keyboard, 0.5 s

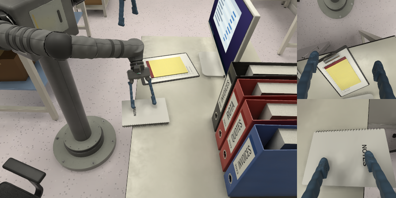R -22 752 669, 16 74 -66, -97 0 -24, 84. L -102 528 1054, 0 100 0, 45 0 89, 124. Camera 785, 0 73 68, 100 0 0

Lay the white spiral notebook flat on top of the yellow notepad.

R> a10 r36 s12 i4 q3 l2 x17
